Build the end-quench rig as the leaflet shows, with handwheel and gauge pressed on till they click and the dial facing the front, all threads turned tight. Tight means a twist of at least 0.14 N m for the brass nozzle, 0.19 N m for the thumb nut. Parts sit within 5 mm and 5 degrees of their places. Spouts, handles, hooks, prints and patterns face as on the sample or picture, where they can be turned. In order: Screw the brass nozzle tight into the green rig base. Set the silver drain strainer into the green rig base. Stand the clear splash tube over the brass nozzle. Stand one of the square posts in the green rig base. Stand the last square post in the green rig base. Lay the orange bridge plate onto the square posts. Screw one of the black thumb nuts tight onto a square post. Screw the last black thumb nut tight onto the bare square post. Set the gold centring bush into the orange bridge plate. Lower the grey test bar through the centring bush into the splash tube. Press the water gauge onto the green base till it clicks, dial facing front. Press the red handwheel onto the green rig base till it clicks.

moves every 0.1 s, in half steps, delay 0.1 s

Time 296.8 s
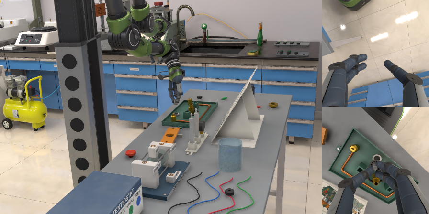C518 R512637693500600500461500592001t500489645i512510647m488505645e462553638 L489622843500600500430500571038t500529645i512473646m488473647e475553749

R498538501
R499518498
hold
hold
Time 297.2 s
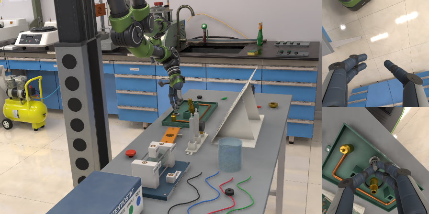C518 R512644694500600501461499592001t500489645i512510647m488505645e465551643 L489622843500600500430500571038t500529645i512473646m488473647e475553749

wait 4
R499500498
hold
R499500498
hold
hold
R499508498498498499500
R499516496
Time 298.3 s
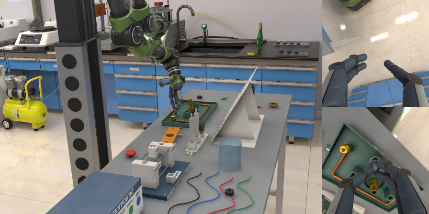C518 R512644694500600501461499592001t500489645i512510647m488505645e465551643 L489622843500600500430500571038t500529645i512473646m488473647e475553749

R499520498
R499520498
R498518499
R499516498
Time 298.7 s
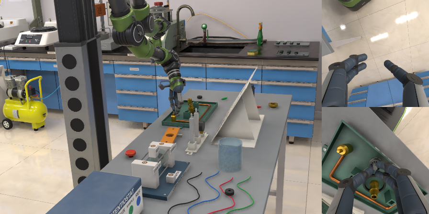C518 R513648694500600500460500592001t500489645i512510647m488505645e466550645 L489622843500600500430500571038t500529645i512473646m488473647e475553749

hold
R499504498
hold
hold
